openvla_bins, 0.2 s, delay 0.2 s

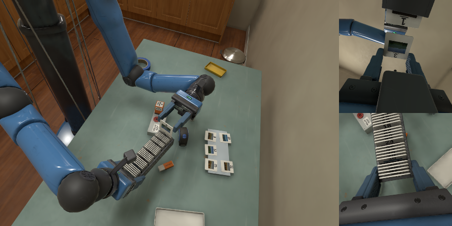R -114 180 612, 29 12 95, 78 54 -31, 62. L -2 28 633, -60 59 -55, 79 53 -30, 49. Base. Camera 773, 11 -61 -79

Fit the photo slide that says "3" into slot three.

128 128 128 128 128 128 140 128 128 129 128 128 128 117 128 128 128
